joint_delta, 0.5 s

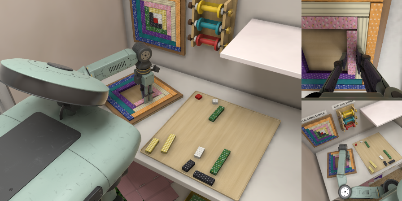R joints -72 104 80 98 75 98 -11, 695 177 41, 0 0 -100, -31 -95 0, 24. Torso joints 496. Base. Camera -198 -526 939, 62 47 -63, 56 -82 -6

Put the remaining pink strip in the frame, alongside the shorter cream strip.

R498505505502496493500511 B500500500
